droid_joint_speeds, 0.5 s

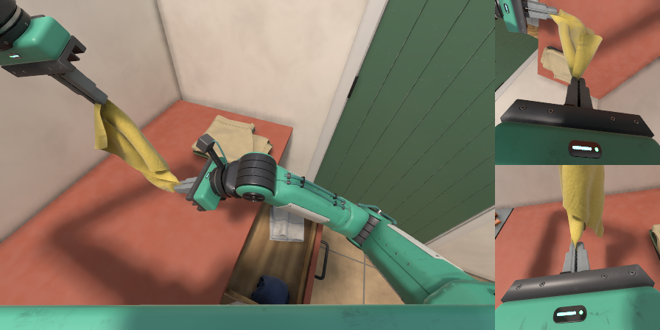R joints 45 12 -59 128 42 -69 16, 410 159 1054, 24 84 -49, 96 -27 0, 2. L joints 131 67 -95 123 111 -87 -131, 467 276 1257, 34 -21 -92, 19 97 -15, 2. Torso joints 655. Base. Head 0 48. Camera 133 2 1444, 67 0 -75, 0 -100 0

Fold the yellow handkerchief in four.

[0.46, -0.15, 0.14, -0.03, 0.49, -0.79, 0.28, 1.00, -0.06, 0.11, -0.12, -0.05, 0.03, 0.12, -0.06, 1.00, -0.001, 0.000, 0.000, 0.000, 0.00, 0.00]
